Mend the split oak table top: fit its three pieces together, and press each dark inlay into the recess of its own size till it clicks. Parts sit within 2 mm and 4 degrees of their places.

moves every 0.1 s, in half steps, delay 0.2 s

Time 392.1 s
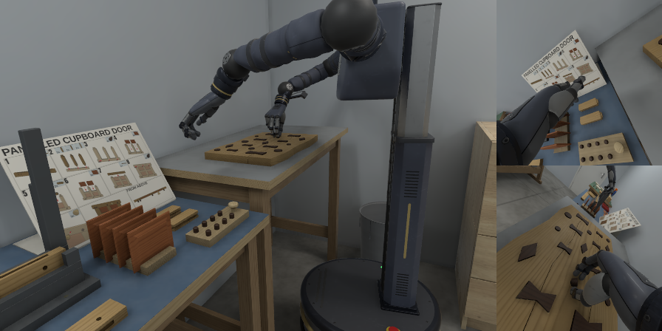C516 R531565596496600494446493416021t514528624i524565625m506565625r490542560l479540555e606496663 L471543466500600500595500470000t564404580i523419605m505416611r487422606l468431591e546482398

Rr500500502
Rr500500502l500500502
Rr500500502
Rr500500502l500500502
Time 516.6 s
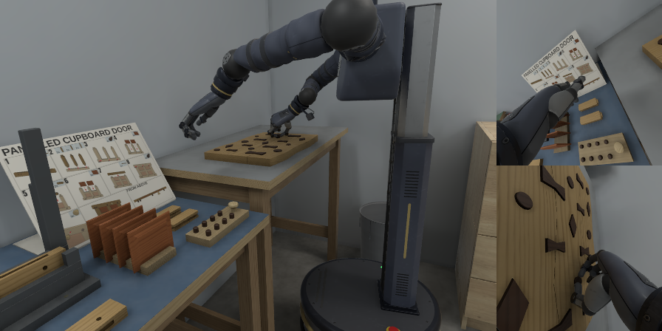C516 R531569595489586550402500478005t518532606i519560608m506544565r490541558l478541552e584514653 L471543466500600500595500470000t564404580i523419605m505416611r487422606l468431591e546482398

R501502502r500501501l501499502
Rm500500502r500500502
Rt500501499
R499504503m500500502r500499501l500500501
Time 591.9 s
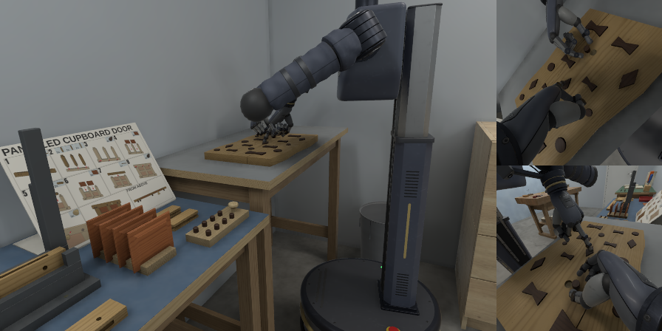C516 R525565596561577478468499405018t515524624i515570625m507543574r490540566l479540559e566493651 L536563552522595479569469435007t535424597i520458564m504347602r490463559l478463554e506522475

hold
Lm500504504
Lm500504506
L500506500492500491500m500506509
L498504501488500486500m500507509
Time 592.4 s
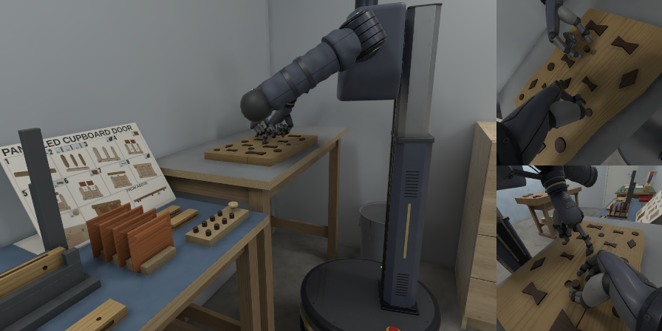C516 R525565596561576478468499405018t515524624i515570625m507543574r490540566l479540559e566493651 L536564552522595478569469435008t535425597i521458564m504346600r490463559l478463554e506522475

L498508501488500486500m500509510
L497514499m501509510
L499516498491500489500m501508508
L499518498490500488500m502503503
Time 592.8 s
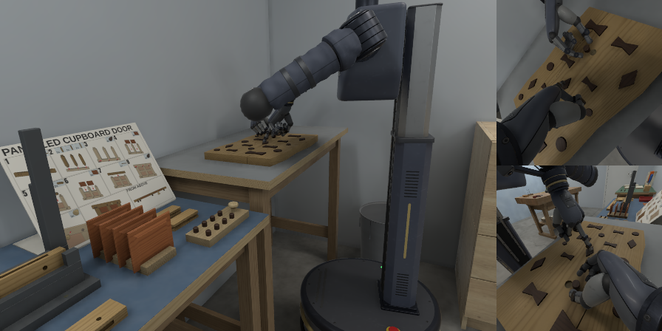C516 R525565596561577478468499405018t515524624i515570625m507543574r490540566l479540559e566493651 L536563553525594476568466436008t535425597i521458564m504346602r490463559l478463554e506522476

Lm503495494
Lm503493490
Lm504493490
L497514499m503494490
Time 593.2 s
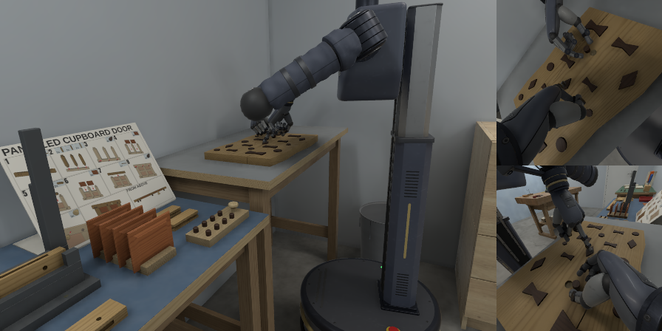C516 R525565596561577478468499405018t515524624i515570625m507543574r490540566l479540559e566493651 L536563553525594477569466436008t535425598i521458564m504346602r490463559l478463554e506522476

Lm501495491
Lm497499499
Lm494505508
Lm492512517
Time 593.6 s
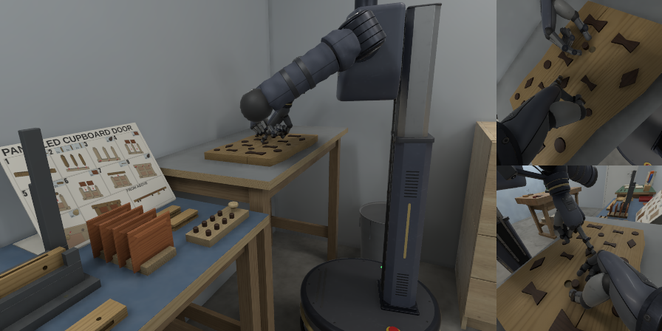C516 R525565596561576478468499405018t515524624i515570625m507543574r490540566l479540559e566493651 L536565553528592474567462437013t535425598i521458564m508336586r490463559l478463554e506523476

L499504498495500496500m491516521
L501510497493500493500m492517521
L501514494492498491500m494517520
L500518493489498490500m497517520
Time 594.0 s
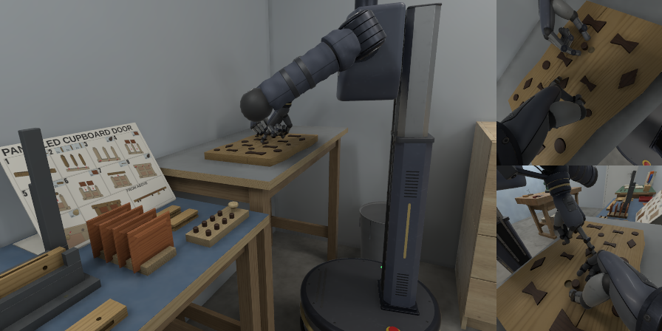C516 R525565596561576478468499405018t515524624i515570625m507543574r490540566l479540559e566493651 L536564553528592473566461436012t535425598i521458564m503338589r490463559l478463554e506522477

L500520493488498489500m500517520
L500524493487496487500m503517520
L502524492486496485500m506517520
Lm507517520
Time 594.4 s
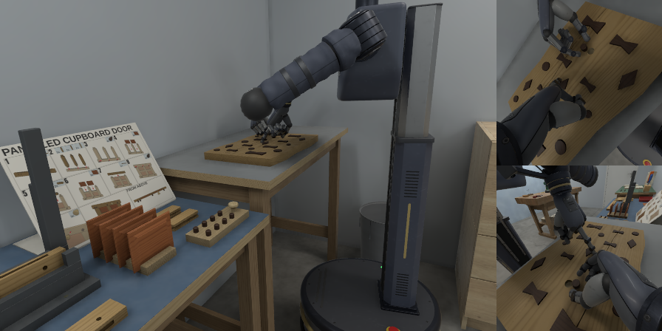C516 R525565596561577478468499405018t515524624i515570625m507543574r490540566l479540559e566493651 L536564554528592473566461436012t535425598i521458564m501339591r490463559l478463554e506522477

Lm507517520
hold
hold
Lm502517520
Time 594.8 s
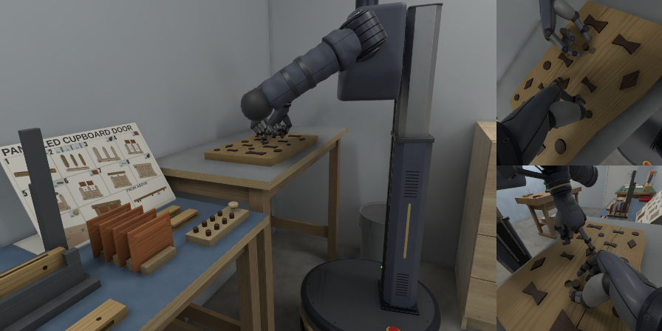C516 R525565596561577478468499405018t515524624i515570625m507543574r490540566l479540559e566493651 L535564553528592473568461437012t535425598i521458564m506339591r490463559l478463554e506522477

Lm499517520
L503518493490502488500m497517520
L504512492492502491500m495517520
L504504492496502493500m494518520
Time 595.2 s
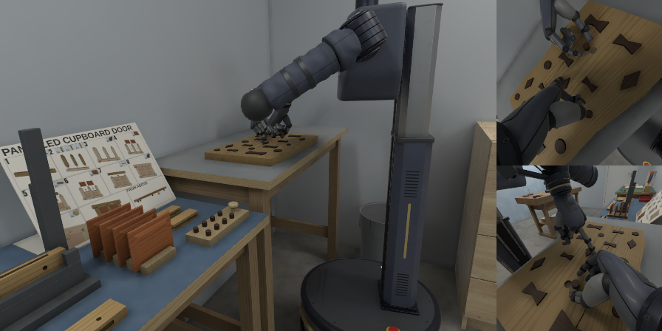C516 R525565596561577478468499405018t515524624i515570625m507543574r490540566l479540559e566493651 L535564553528592474568461438012t535425598i521458564m507339591r490463559l478463554e506522477

L504496492498500497500m493518519
L506488491500498500500m494518519
L508482490501498502500m495518517
L506480491m499515515
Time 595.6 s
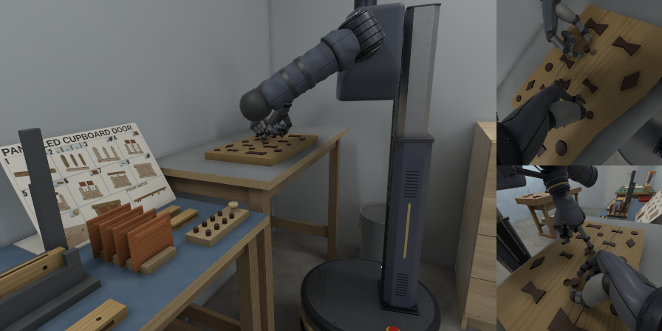C516 R525565597561576478468499405018t515524624i515570625m507543574r490540566l479540559e566493651 L535564554526594476568465435010t535425598i521458564m504343597r490463559l478463554e506522476

L502476499499500498500m505505506
L504468509499500498500m507493495e490480521
L514460517m504489489e484466537
L530464535m501490490e483454561
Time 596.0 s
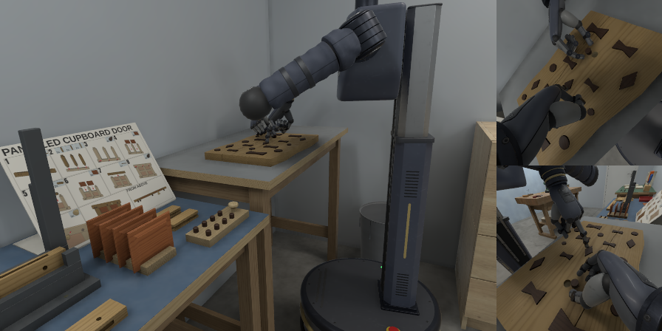C516 R525565596561576478468499405018t515524624i515570625m507543574r490540566l479540559e566493651 L536559552524594477569467435001t535425598i521458564m501360615r490463559l478463554e505521476

L546474551m499494494e489450581
L553490563m499497497e504466590
L557504565e513468592
L554512560e518476582
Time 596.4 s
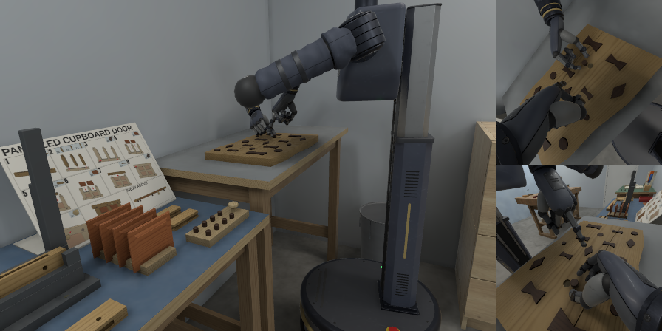C516 R525565596561576478468499405018t515524624i515570625m507543574r490540566l479540559e566493651 L542552559525594477569466436008t535425598i521458564m505347603r490463559l478463554e502512489

L543514551
L526510528
L508504509
hold
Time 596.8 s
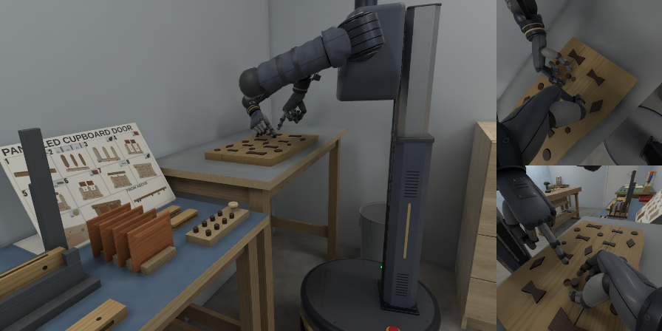C516 R525565596561576478468499405018t515524624i515570625m507543574r490540566l479540559e566493651 L554553573525594476568466436008t535425598i521458564m504346602r490463559l478463554e506508507

hold
R503502498t500503500i500498500
R506502498
R506502498t500503500i500498500m500501498r500500498l500500498
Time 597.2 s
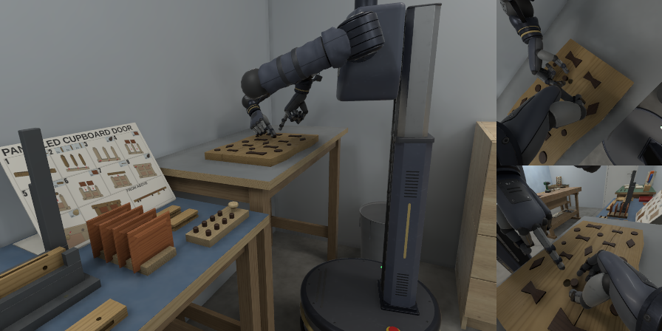C516 R525565596561576478468499405018t515524624i515570625m507543574r490540566l479540559e566493651 L555554574525594476568466436008t535425598i521458564m504346602r490463559l478463554e507508508

Rt500501500i500500501m500501501r499500500l500499500
R502500499t500503500i500498500m500500499r500500499l500500499
Rt500501500i500498500m499500502r500500501l500500501
Rt500503499i500496499m499500500r500501500
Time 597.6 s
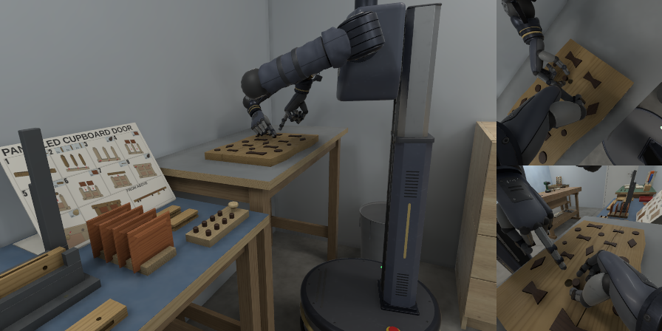C516 R526565596561576478468499405014t515527624i515568626m507544573r490540565l479539559e567493651 L555554574525594477568466436008t535425598i521458564m504346602r490463559l478463554e507508508

Rt500499500i500499500m500500501r500500501
Rt500503500i500497500
Ri500496500
Rt500504500
Rt500501500
Rm500500499r500500499
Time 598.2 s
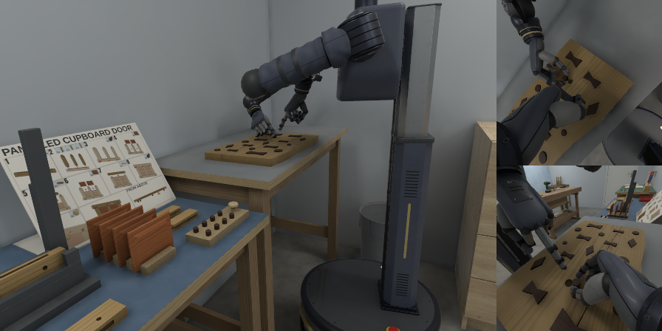C516 R526565596561576478468499405008t515530624i515564625m507543574r490540566l479539559e567493651 L555554574525594477568466436008t535425598i521458564m504346602r490463559l478463554e507508508

Rt500501500i500498500m500500498r500500498l500500499
Rl500500498
Rt500502500
Rt500503499i500498499m500500499r500500499
hold
R500498500i500497499
R502496499t500502500
R502494499
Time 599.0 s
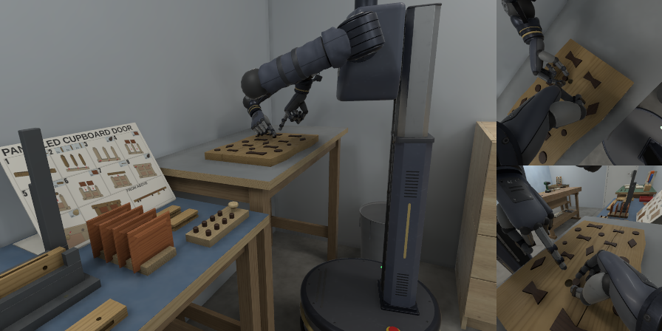C516 R526565596561576478468499405006t515532624i515562625m507543572r490540564l479539557e567493651 L555554574525594477568466436008t535425598i521458564m504346602r490463559l478463554e507508508

R503494498i500498500
R509494496
R517496496
R518500495
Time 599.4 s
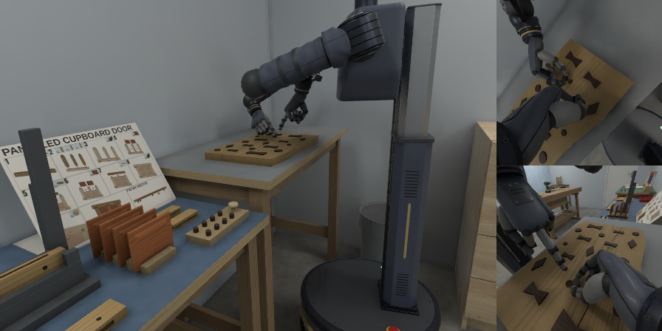C516 R526564596561576478468499405006t515531624i515562625m507543571r490540564l479539557e568492652 L555554574525594477568466436008t535425598i521458564m504346602r490463559l478463554e507508508

R517504496
R512506497
R506506498
hold
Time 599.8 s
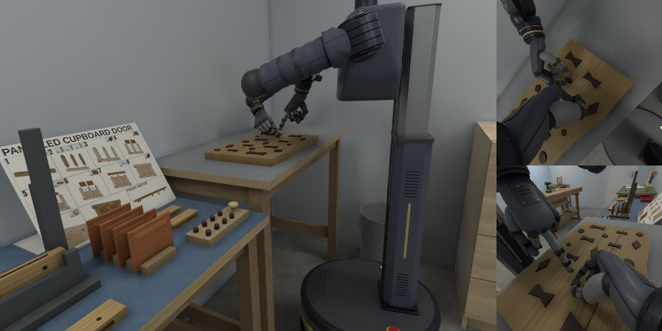C516 R530564595561576478468499405006t515532624i515562626m507543571r490540564l479539557e570492653 L555554574525594477568466436008t535425598i521458564m504346602r490463559l478463554e507508508

R500502500
hold
hold
hold
